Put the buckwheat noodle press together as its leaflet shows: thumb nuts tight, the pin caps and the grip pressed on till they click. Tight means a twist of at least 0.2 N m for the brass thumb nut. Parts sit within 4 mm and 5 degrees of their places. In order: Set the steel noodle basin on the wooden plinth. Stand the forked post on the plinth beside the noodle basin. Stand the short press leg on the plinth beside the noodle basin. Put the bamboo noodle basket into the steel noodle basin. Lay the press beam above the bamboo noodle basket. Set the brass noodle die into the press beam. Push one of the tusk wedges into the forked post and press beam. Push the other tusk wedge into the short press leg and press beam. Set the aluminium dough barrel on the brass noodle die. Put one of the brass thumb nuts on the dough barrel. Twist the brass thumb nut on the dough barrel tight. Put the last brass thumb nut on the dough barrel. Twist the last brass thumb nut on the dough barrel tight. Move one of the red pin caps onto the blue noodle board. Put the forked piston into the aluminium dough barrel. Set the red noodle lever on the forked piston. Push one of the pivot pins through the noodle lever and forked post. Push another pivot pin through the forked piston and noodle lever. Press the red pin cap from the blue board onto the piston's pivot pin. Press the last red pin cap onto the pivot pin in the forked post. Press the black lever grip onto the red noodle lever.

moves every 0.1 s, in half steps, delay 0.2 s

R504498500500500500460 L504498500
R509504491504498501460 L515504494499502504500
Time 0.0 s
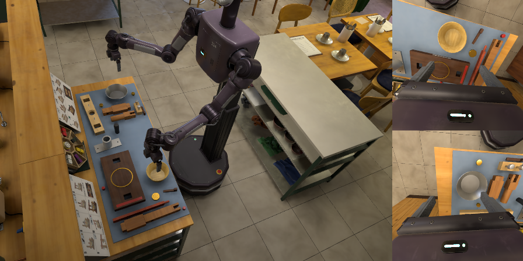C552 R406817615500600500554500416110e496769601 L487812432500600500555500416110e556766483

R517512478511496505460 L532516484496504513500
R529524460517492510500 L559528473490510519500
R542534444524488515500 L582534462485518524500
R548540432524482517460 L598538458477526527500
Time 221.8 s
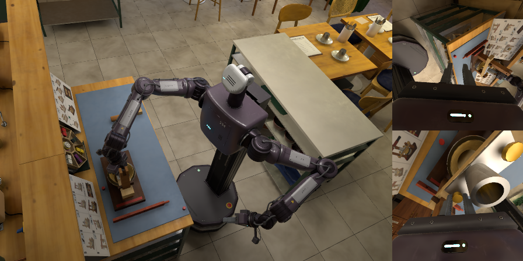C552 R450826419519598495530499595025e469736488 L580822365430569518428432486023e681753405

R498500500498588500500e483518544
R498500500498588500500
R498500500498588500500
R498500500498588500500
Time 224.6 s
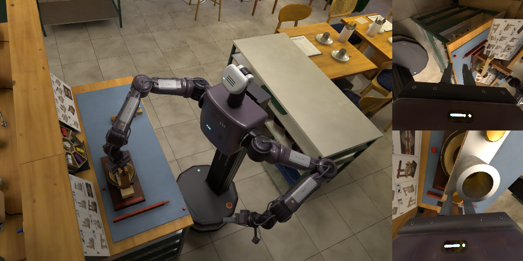C552 R450826418513598486574500567025e465741498 L580822365430569518428432486023e681754405

R498498502500588498500e496512515
R498498502500588498500
R500498502500588500500
R500498502500582498510
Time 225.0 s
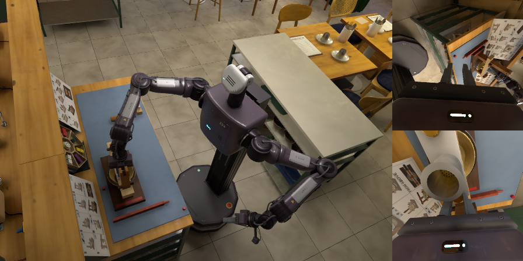C552 R450826418501598480600500506025e464744503 L580822365430569518428432486023e681754405

R500498504498552498507
R502498504498516500500
R504498501500470500500
R504498501500430500500e502486498
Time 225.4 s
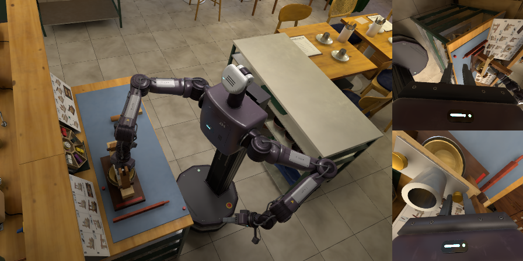C552 R449826418491598482591500459025e463746503 L580822365430569518428432486023e681754405

R502498504500414500500
R500500504500412500500
R500500502500412500500
R502500504500412500500
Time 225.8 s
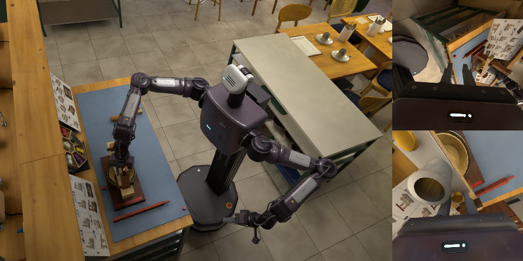C552 R450826418501598480600500509032e464744503 L580822365430569518428432486023e681754405

R502498504500414500500e511478460
R502498504500414500500
R502498504500412500500
R502500504500418500484
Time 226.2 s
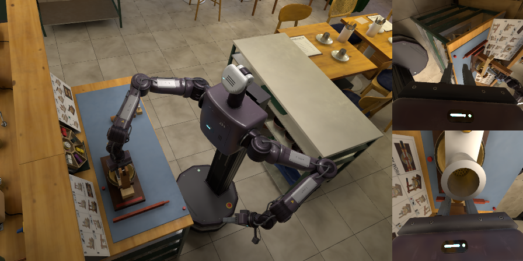C552 R450826418514598486572500569032e466739495 L580822365430569518428432486023e681754405

R500498504500446502500
R500498504500478502500
hold
hold
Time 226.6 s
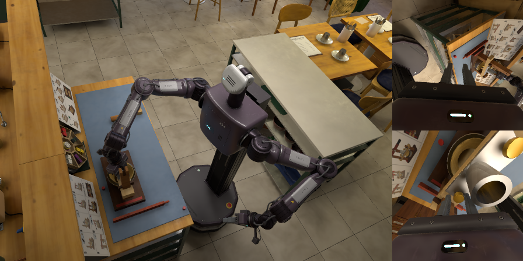C552 R450826418519598494531500595032e469737488 L580822365430569518428432486023e681754405

R500500500498500500500
hold
hold
hold
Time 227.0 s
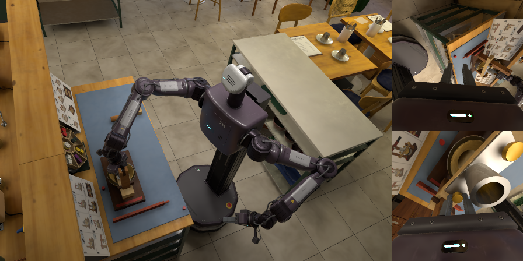C552 R450826419519598495530499595025e469737488 L580822365430569518428432486023e681754405

R500500498498536500500
R500500498498574500500
R498500500498588500500e482520549
R498500500498590498500
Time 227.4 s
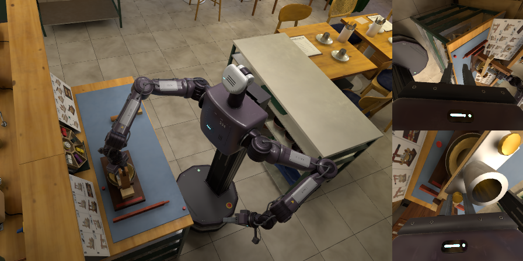C552 R450826418516598490554500584025e467739493 L580822365430569518428432486023e681754405

R498500498498588500500
R498500500498588500500
R498498500498588500500e495514521
R498498500498588500500
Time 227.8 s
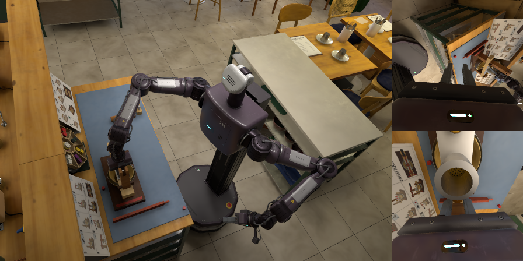C552 R450826418506598482595500532025e464744501 L580822365430569518428432486023e681754405

R500498500498588500500
R500498500498582500510
R500498500498554500507
R502498500498516500500e501496494
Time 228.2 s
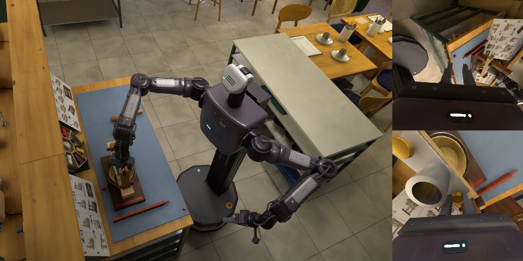C552 R449826418493598482594500467025e463746503 L580822365430569518428432486023e681753405

R502498500500468500500
R502500502500430500500
R502500504500416500500
R502498504500412500500
